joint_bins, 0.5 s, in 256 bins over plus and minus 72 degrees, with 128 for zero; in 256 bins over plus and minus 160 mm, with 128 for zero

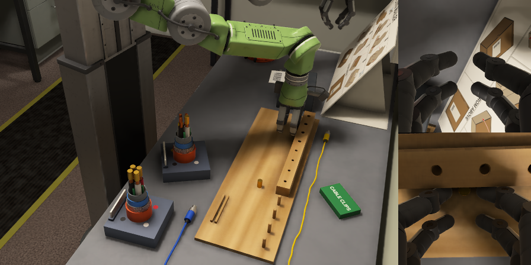R joints -47 13 38 27 28 -93 152, 408 156 835, -1 0 -100, 22 -98 0, 24, tips 19 -20 146, 18 20 146, -18 20 146, -18 -20 146. L joints 54 38 -28 103 117 151 -82, 354 574 978, 0 0 -100, 82 58 0, 15, tips 18 16 147, 18 -15 147, -18 -15 147, -18 15 147. Torso joints 845. Base. Camera 794 -866 1626, -45 66 -61, 83 56 0

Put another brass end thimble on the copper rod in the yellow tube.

128 129 127 127 128 129 128 35 128 131 128 128 124 128 128 124 128 128 131 128 128 128 128 128 128 128 128 31 128 128 128 128 128 128 128 128 128 128 128 128 128 128 128 128
